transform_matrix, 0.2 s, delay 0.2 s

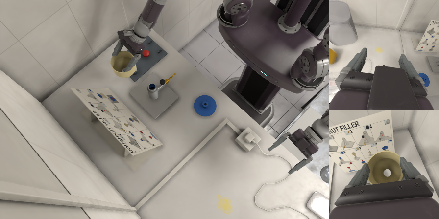R 488 -422 281, 74 -4 -67, -6 -100 0, 87. L 348 334 350, 84 -10 -53, -12 -99 0, 94. Base. Camera 758 218 1506, -19 -26 -95, -73 69 -4
right matrix: 0.669 -0.059 0.741 0.488 -0.040 -0.998 -0.043 -0.422 0.742 -0.001 -0.671 0.281; gripper: 0.087
left matrix: 0.522 -0.120 0.845 0.348 -0.063 -0.993 -0.102 0.334 0.851 0.000 -0.525 0.350; gripper: 0.094
base: 0.000 0.000 0.000

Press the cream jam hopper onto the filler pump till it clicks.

right matrix: 0.664 0.138 0.734 0.451 0.090 -0.990 0.105 -0.331 0.742 -0.004 -0.671 0.265; gripper: 0.094
left matrix: 0.522 -0.121 0.844 0.348 -0.064 -0.993 -0.102 0.334 0.850 -0.001 -0.526 0.350
